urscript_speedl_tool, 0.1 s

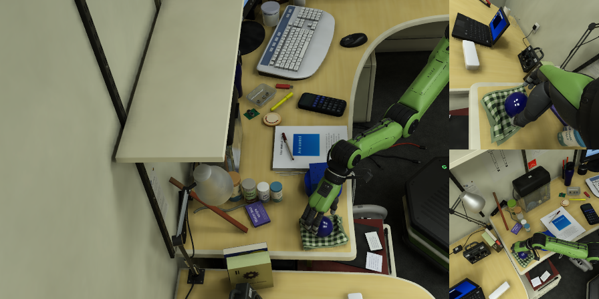R 130 1388 940, -6 100 -5, -70 -8 -71, 80, tips 15 -1 124, 21 94 126, 4 95 125, -12 95 122. Camera 1452, -9 74 67, 99 12 0

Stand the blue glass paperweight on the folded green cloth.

speedl(in_tool([0.001, -0.011, -0.203, 0.00, 0.00, 0.00]), a=5)
rq_move(42)
set_thumb([0.000, 0.000, 0.000])
set_index([0.000, 0.000, 0.000])
set_middle([0.000, 0.000, 0.000])
set_ring([0.000, 0.000, 0.000])
